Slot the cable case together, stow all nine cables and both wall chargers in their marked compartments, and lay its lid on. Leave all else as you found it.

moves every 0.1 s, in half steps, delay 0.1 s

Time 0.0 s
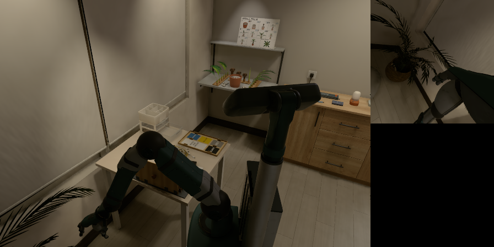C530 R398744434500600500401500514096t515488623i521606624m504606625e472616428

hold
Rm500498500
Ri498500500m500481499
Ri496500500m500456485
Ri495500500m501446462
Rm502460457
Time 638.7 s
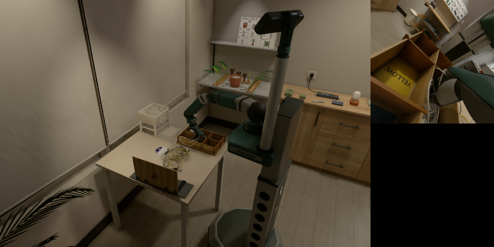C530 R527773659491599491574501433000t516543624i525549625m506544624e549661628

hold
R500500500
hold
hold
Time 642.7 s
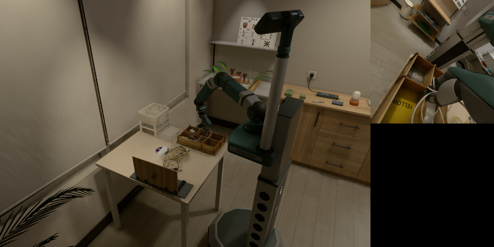C530 R540753669484599503564513425000t516543624i525549625m506544624e559634633

hold
hold
hold
hold
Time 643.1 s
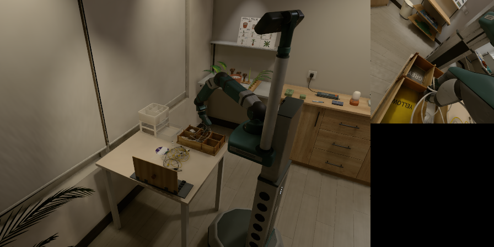C530 R540753669484599503564513425000t516543624i525549625m506544624e559634633

hold
hold
hold
hold
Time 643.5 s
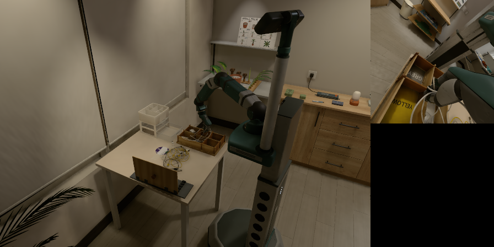C530 R540753669484599503564513425000t516543624i525549625m506544624e559634633

hold
hold
hold
hold
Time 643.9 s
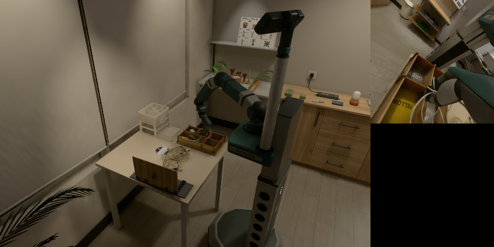C530 R540753669484599503564513425000t516543624i525549625m506544624e559634633

hold
hold
hold
hold
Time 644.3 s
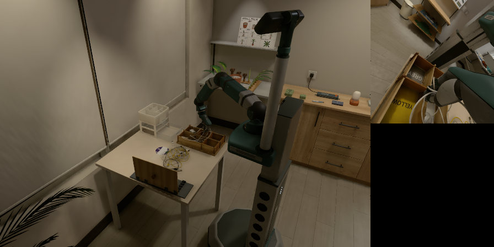C530 R540753669484599503564513425000t516543624i525549625m506544624e559634633

hold
hold
hold
hold
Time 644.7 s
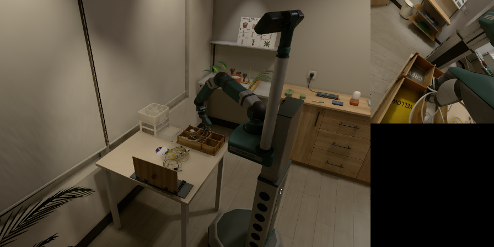C530 R540753669484599503564513425000t516543624i525549625m506544624e559634633

hold
hold
hold
hold
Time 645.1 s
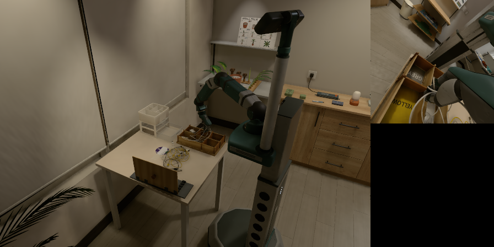C530 R540753669484599503564513425000t516543624i525549625m506544624e559634633

hold
hold
hold
hold
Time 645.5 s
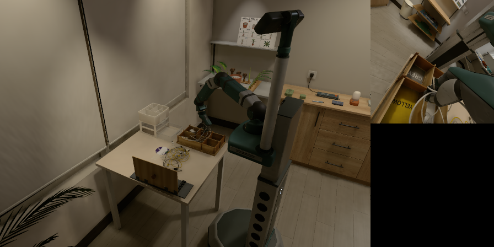C530 R540753669484599503564513425000t516543624i525549625m506544624e559634633

hold
hold
hold
hold
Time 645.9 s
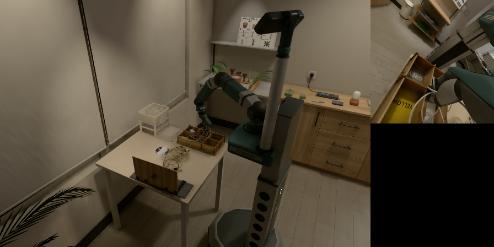C530 R540753669484599503564513425000t516543624i525549625m506544624e559634633

hold
hold
hold
hold
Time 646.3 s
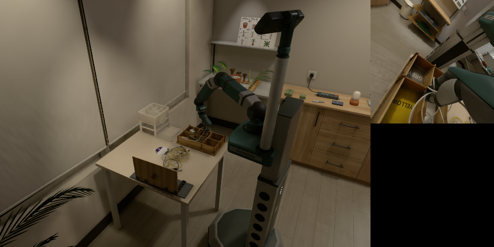C530 R540753669484599503564513425000t516543624i525549625m506544624e559634633

hold
hold
hold
hold
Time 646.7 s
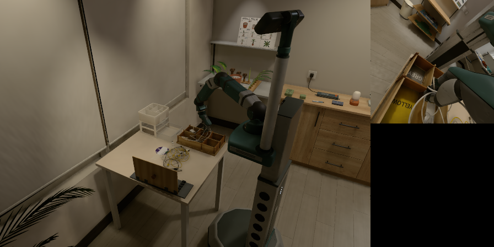C530 R540753669484599503564513425000t516543624i525549625m506544624e559634633

hold
hold
hold
hold
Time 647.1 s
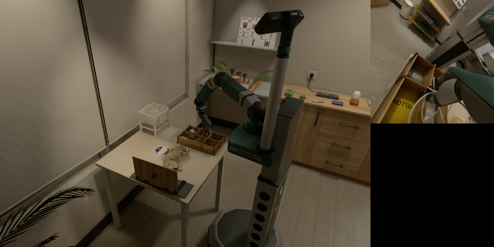C530 R540753669484599503564513425000t516543624i525549625m506544624e559634633

hold
hold
hold
hold
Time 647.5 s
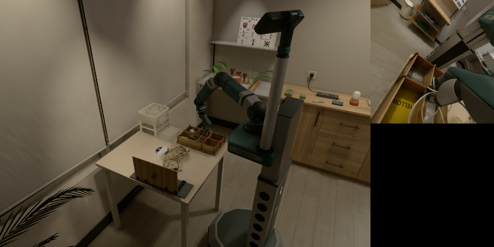C530 R540753669484599503564513425000t516543624i525549625m506544624e559634633

R498502499
R489508496498498499500
R477514491498494499500
R471516490498492499500
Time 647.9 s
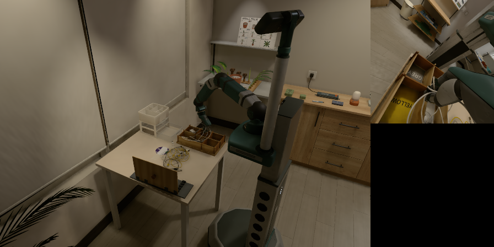C530 R538755668484599502566512426000t516543624i525549625m506544624e557636632

R472518488498494499500
R474518489497494498500
R476516490497494498500
R484510495
